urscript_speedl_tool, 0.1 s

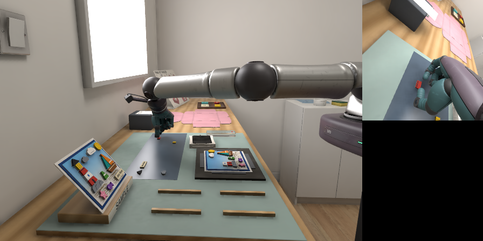R -89 279 966, 0 100 3, 15 -3 99, 11, tips 18 29 106, 17 65 108, 6 44 74, -10 40 66, -21 39 59. Base. Camera 1123, 0 22 98, 100 2 0

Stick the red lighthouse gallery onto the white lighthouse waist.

speedl(in_tool([0.002, -0.004, 0.017, 0.00, 0.00, 0.00]), a=5)
rq_move(227)
set_thumb([0.000, 0.000, 0.000])
set_index([0.000, 0.000, 0.000])
set_middle([0.000, 0.000, 0.000])
set_ring([0.000, 0.000, 0.000])
set_little([0.000, 0.000, 0.000])
set_base([0.000, 0.000, 0.00])
